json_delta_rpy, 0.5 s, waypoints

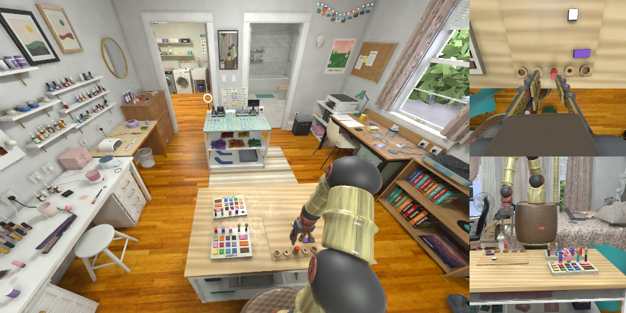R 380 -290 152, 0 1 -100, -16 -99 -1, 35. Base. Camera 60 165 1092, 76 -20 -61, -25 -97 0

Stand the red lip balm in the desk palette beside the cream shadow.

{"arm": {"position": {"x": -18.8, "y": -16.6, "z": -9.0}, "rotation": {"roll": -0.4, "pitch": 0.2, "yaw": -0.5}}, "base": {"forward": -0.1, "left": 0.0, "turn_left": 0.0}}
